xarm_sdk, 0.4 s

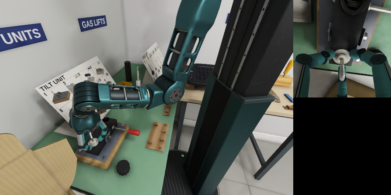R 458 80 103, 0 0 -100, -74 67 0, 36, tips 0 -26 152, 23 13 152, -23 13 153. Base. Camera 281 431 529, -8 -82 -57, -99 10 -1
arm.set_servo_cartesian([458.0, 80.0, 102.6, 179.8, 0.1, -132.4])
arm.set_gripper_position(206)
arm.move_thumb(0.0, -26.3, 152.4)
arm.move_index(22.7, 13.1, 152.5)
arm.move_middle(-22.6, 13.1, 152.5)
base.move(0.0, 0.0, 0.0)

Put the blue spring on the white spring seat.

arm.set_servo_cartesian([455.1, 76.1, 150.2, 180.7, 1.3, -133.9])
arm.set_gripper_position(271)
arm.move_thumb(0.0, -34.1, 152.4)
arm.move_index(29.7, 17.1, 152.5)
arm.move_middle(-29.6, 17.1, 152.5)
base.move(0.1, 0.0, 0.0)
